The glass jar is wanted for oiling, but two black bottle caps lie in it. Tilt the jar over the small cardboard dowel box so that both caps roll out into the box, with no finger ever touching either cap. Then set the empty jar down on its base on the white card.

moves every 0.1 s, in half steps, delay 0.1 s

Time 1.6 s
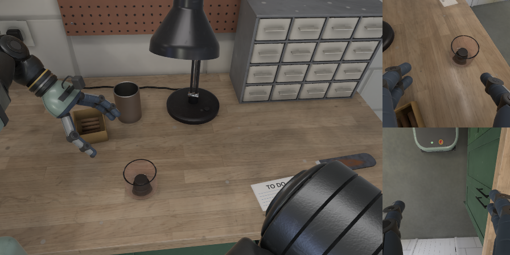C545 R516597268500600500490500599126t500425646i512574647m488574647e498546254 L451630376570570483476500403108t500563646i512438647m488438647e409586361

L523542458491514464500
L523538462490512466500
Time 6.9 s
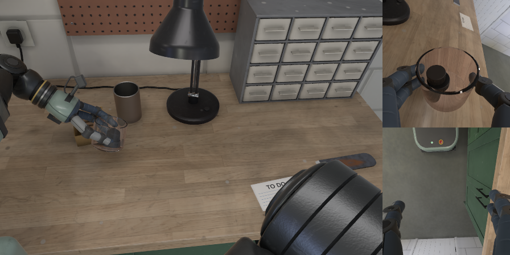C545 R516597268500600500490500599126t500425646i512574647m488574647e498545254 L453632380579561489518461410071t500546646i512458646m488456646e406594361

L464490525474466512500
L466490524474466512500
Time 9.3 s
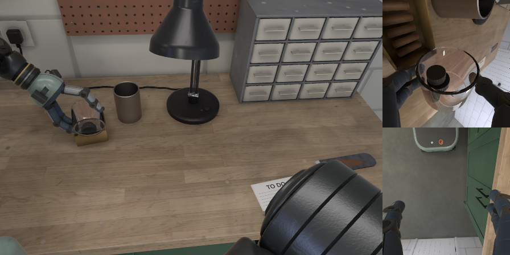C545 R516597268500600500490500599126t500425646i512574647m488574647e498545254 L438634393572568490569428509071t500546646i512458646m488456646e397590373

L500506512460482493500
L500504512462484493500
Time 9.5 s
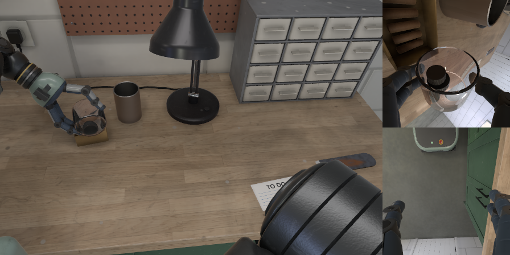C545 R516597269500600500490500599126t500425646i512574647m488574647e498545254 L438635395574566486567429522071t500546646i512458646m488456646e396593377

L498500510466484494500
L498500510472486492500
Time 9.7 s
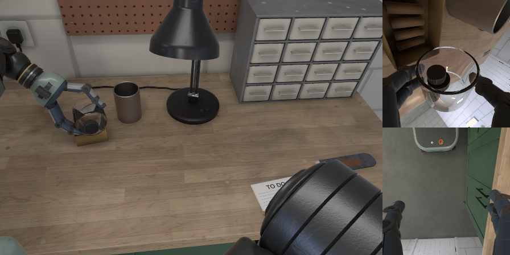C545 R516597269500600500490500599126t500425646i512574647m488574647e498545254 L438635396576562482564431534071t500546646i512458646m488456646e395595381

L500498506476488492500
L500496504478490494500
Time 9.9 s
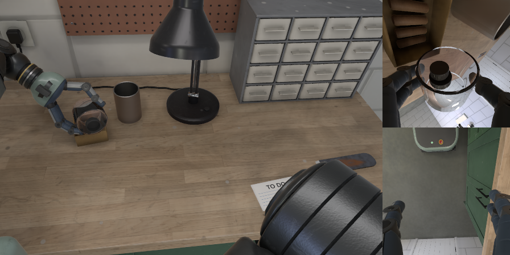C545 R516597269500600500490500599126t500425646i512574647m488574647e498545254 L438635397579558480561433543071t500546646i512458646m488456646e394597384

L500496502478492494500
L498496502478492492500
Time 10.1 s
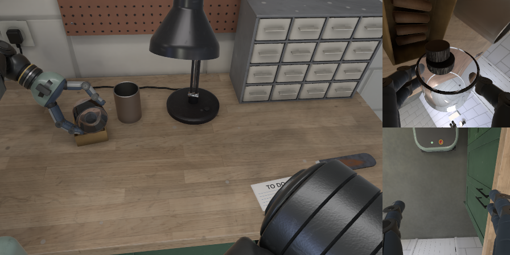C545 R516597269500600500490500599126t500425646i512574647m488574647e498545254 L438635397580556478558435550071t500546646i512458646m488456646e393598385

L498494502478492492500
L498492502480492492500
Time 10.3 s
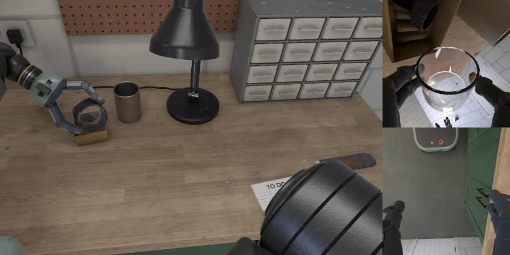C545 R516597269500600500490500599126t500425646i512574647m488574647e498545254 L438635397582552477555438556071t500546646i512458646m488456646e392600387

L498490502480492492500
L498490500480492492500
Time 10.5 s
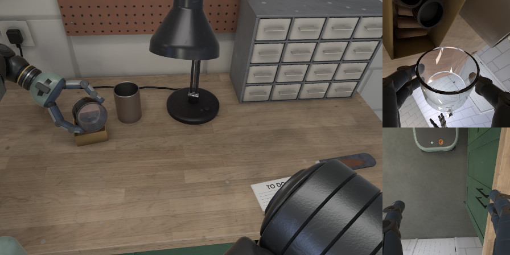C545 R516597269500600500490500599126t500425646i512574647m488574647e498545254 L437634398584548475552440561071t500546646i512458646m488456646e390601388

L498490500478492492500
L498490500480492492500
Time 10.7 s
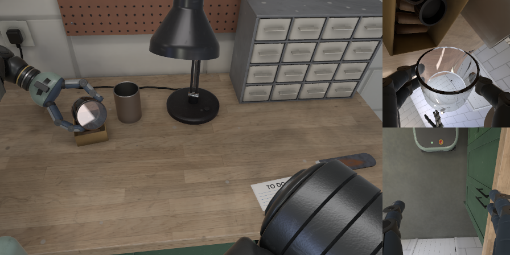C545 R516597269500600500490500599126t500425646i512574647m488574647e498545254 L437634398586544475549443566071t500546646i512458646m488456646e389603389

L498492500486494494500
hold
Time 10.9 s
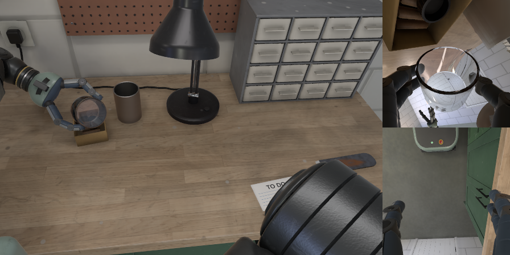C545 R516597269500600500490500599126t500425646i512574647m488574647e498546254 L437633398588540474546446571071t500546646i512458646m488456646e388604389

hold
L502496498
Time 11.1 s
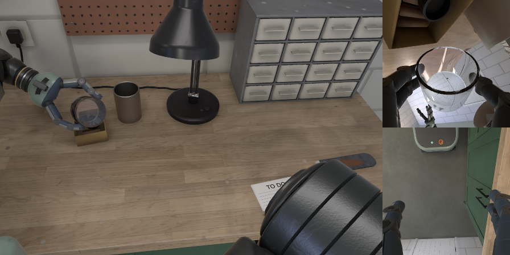C545 R516597269500600500490500599126t500425646i512574647m488574647e498545254 L437633398588539474545447572071t500546646i512458646m488456646e388605389

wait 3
L502492498510498504500
L506488496518496508500
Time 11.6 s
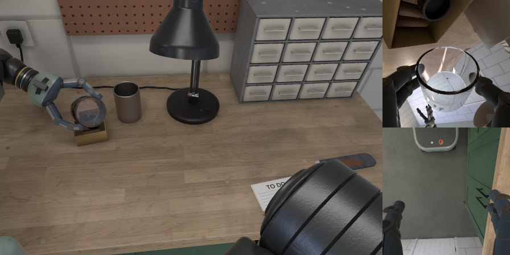C545 R516597269500600500490500599126t500425646i512574647m488574647e498545254 L437633398588539474545447572071t500546646i512458646m488456646e388605389

L516486492528498514500
L526486488534500516500
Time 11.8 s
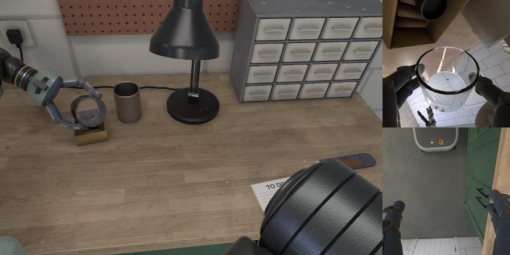C545 R516597269500600500490500599126t500425646i512574647m488574647e498545254 L437632398588542477545444570071t500546646i512458646m488456646e388602388

L538486485540504519500
L548488481540508519500
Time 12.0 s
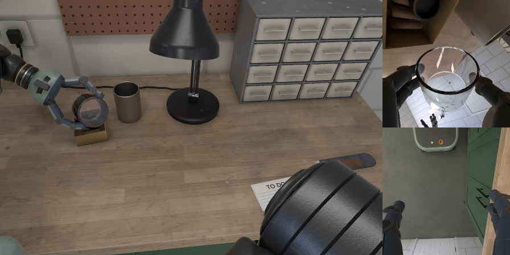C545 R516597269500600500490500599126t500425646i512574647m488574647e498546254 L439631398585549482548440564071t500546646i512458646m488456646e391598384

L558490479540514517500
L564494477538518515500
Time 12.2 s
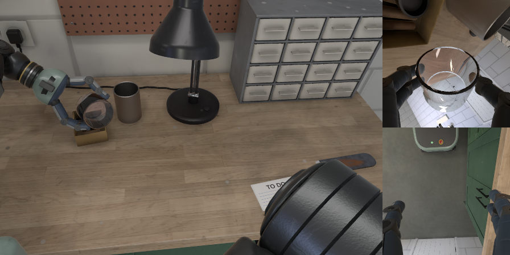C545 R516597269500600500490500599126t500425646i512574647m488574647e498546254 L443630396582556487553435555071t500546646i512458646m488456646e396594379

L570496477538520513500
L574498475538522511500
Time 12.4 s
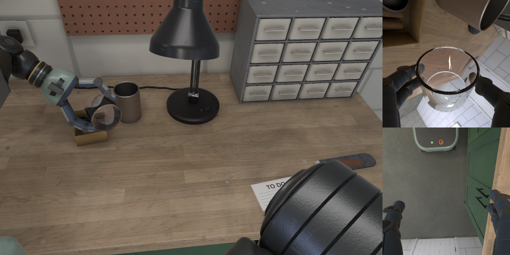C545 R516597268500600500490500599126t500425646i512574647m488574647e498546254 L449630394579561490559432543071t500546646i512458646m488456646e402592375

L578500473536522511500
L580500471536524509500
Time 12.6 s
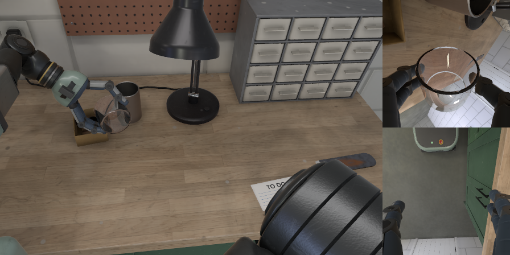C545 R516597269500600500490500599126t500425646i512574647m488574647e498545254 L455630392576565492564429531071t500546646i512458646m488456646e409590372

L582502471536524507500
L582502471536526505500
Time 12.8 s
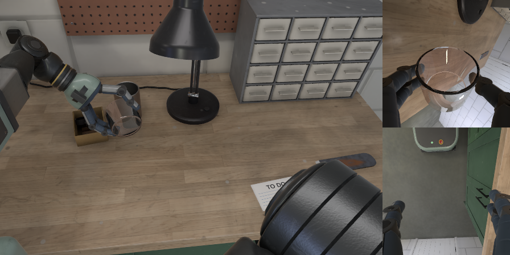C545 R516597268500600500490500599126t500425646i512574647m488574647e498545254 L463631390573568494568429518071t500546646i512458646m488456646e416589368

L584504471536526505500
L584504471536526503500
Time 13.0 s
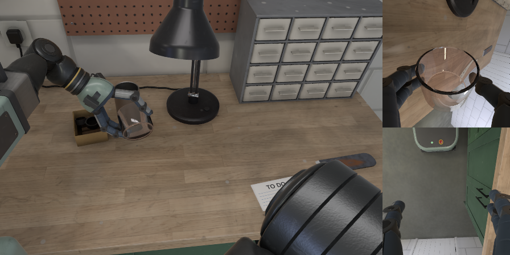C545 R516597268500600500490500599126t500425646i512574647m488574647e498545254 L470631387572570496570429504071t500546646i512458646m488456646e423588365

L586506469536526501500
L584506469534526500500
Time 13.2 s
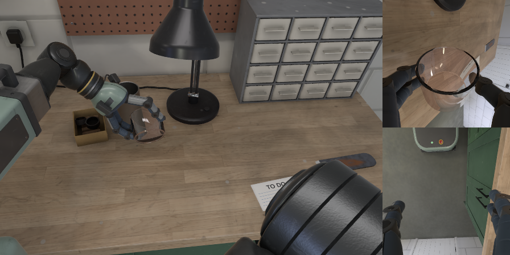C545 R516597268500600500490500599126t500425646i512574647m488574647e498545254 L478632385571571498570430490071t500546646i512458646m488456646e429588361

L586506469534526500500
L586506469536528499500
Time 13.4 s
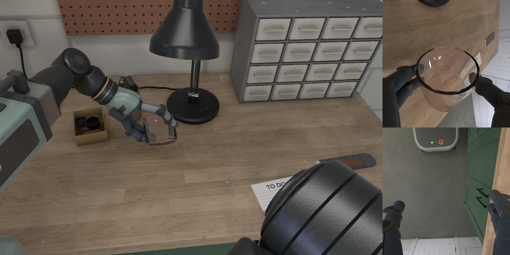C545 R516597268500600500490500599126t500425646i512574647m488574647e498545254 L486633382570571500569432476071t500546646i512458646m488456646e435589358

L586508469536528497500
L586508467536526495500
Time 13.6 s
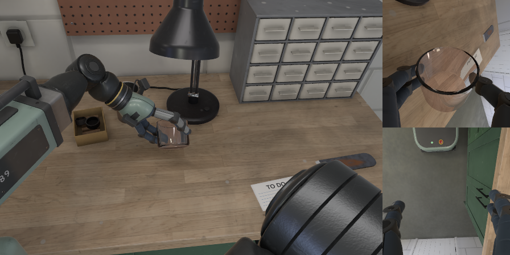C545 R516597268500600500490500599126t500425646i512574647m488574647e498545254 L494634379571571502566435462071t500546646i512458646m488456646e441590355

L586508467534526494500
L586508467534526494500
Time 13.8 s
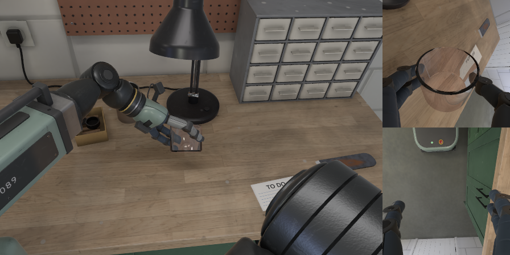C545 R516597268500600500490500599126t500425646i512574647m488574647e498545254 L502635376572569503561439450071t500546646i512458646m488456646e447591352

L584508469534526492500
L584510469536526491500
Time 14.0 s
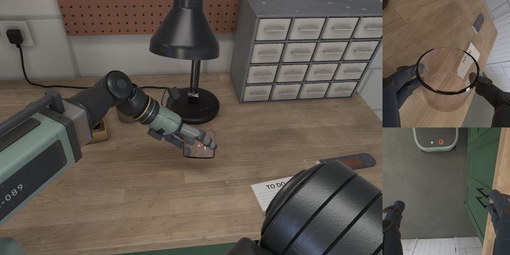C545 R516597268500600500490500599126t500425646i512574647m488574647e498545254 L510636373573568505556444438071t500546646i512458646m488456646e452593349

L584512469536526491500
L584512467536524491500
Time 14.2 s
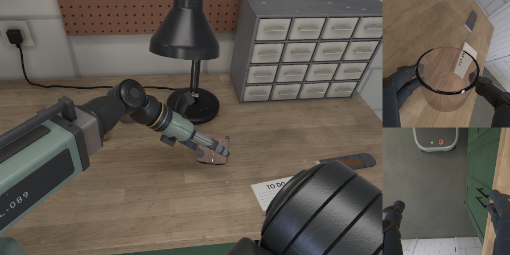C545 R516597268500600500490500599126t500425646i512574647m488574647e498545254 L518637371576565506548450428071t500546646i512458646m488456646e457595346

L584512469534524490500
L584512469534524488500
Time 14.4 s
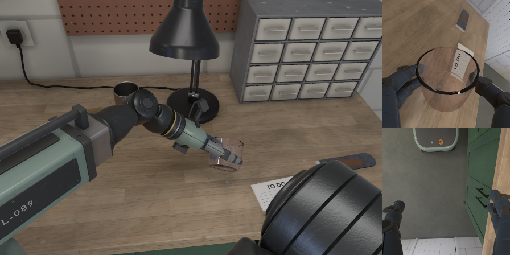C545 R516597268500600500490500599126t500425646i512574647m488574647e498545254 L525638368578562507541458419071t500546646i512458646m488456646e462597344

L582514469536524487500
L580516469536524487500
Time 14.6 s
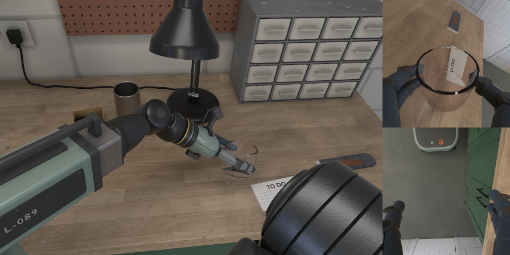C545 R516597268500600500490500599126t500425646i512574647m488574647e498545254 L533639365581558507533466412071t500546646i512458646m488456646e468600342

L578516469534522486500
L572516473532520488500
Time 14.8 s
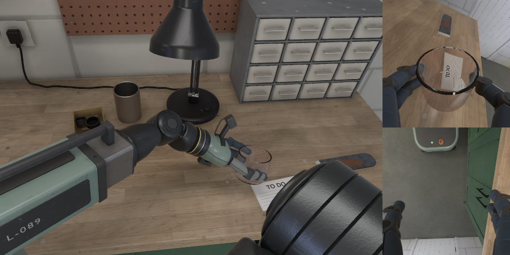C545 R516597268500600500490500599126t500425646i512574647m488574647e498545254 L541641362584554508524475406071t500546646i512458646m488456646e472603340

L560516477526516490500
L548514481522512490500
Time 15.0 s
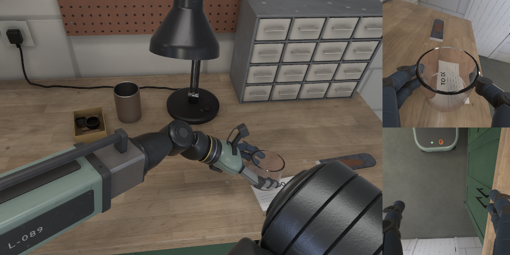C545 R516597268500600500490500599126t500425646i512574647m488574647e498545254 L548643359587550507517484403071t500546646i512458646m488456646e477607338

L538514485518510492500
L532516484516508494500
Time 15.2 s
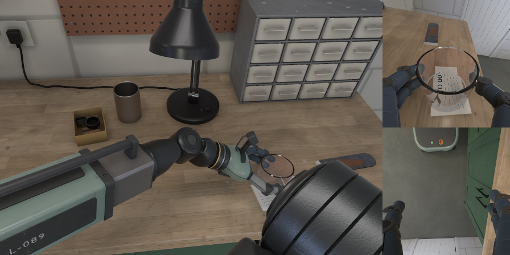C545 R516597268500600500490500599126t500425646i512574647m488574647e498545254 L553644358588546507513491401071t500546646i512458646m488456646e480610337

L526520488512506494500
L520526492508504496500
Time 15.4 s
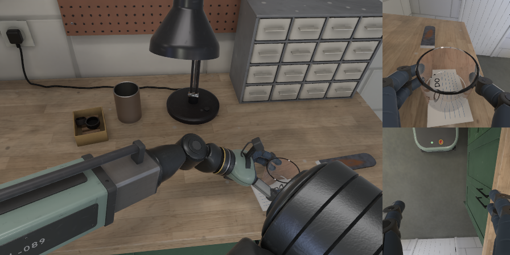C545 R516597268500600500490500599126t500425646i512574647m488574647e498545254 L556646356589544507510496401071t500546646i512458646m488456646e483612336

L510528494
L504524498502502500500
